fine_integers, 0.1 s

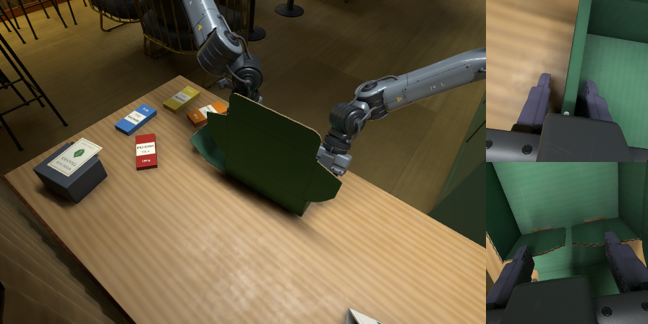R 273 -111 83, -1 1 -100, 100 -1 -1, 84. L 275 134 26, 55 6 -84, 0 -100 -8, 38. Base. Camera 775 205 678, -55 -34 -77, -57 82 5
27276,-11139,8342,-22307,-22012,3,8396,27506,13365,2553,-29403,358,-8726,3786,0,0,0

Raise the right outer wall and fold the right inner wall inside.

26571,-13480,10504,-24303,-20287,-949,5843,27488,13563,2030,-29082,390,-9450,3786,-4,5,-2
